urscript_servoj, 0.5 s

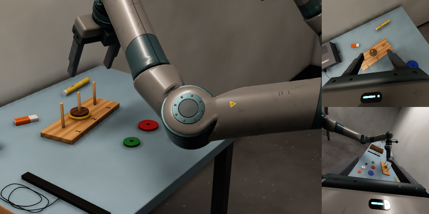R joints 65 22 -20 89 -70 86 -50, 634 -46 324, -9 97 -23, 95 15 27, 128. L joints 73 41 -36 79 -120 97 7, 798 389 164, 49 -13 -86, -25 -97 0, 91. Torso joints 579. Camera -57 1168 607, 56 -70 -44, -78 -63 2
servoj([1.1388, 0.3813, -0.3486, 1.5497, -1.2132, 1.5018, -0.8691]) # right
rq_move(0) # right
servoj([1.2677, 0.7121, -0.6331, 1.3862, -2.0981, 1.6848, 0.1238]) # left
rq_move(74) # left
set_torso([0.579])

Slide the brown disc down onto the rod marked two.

servoj([1.1377, 0.3810, -0.3491, 1.5489, -1.2141, 1.5017, -0.8706]) # right
servoj([1.2687, 0.7473, -0.6110, 1.5000, -2.0564, 1.7586, 0.1951]) # left
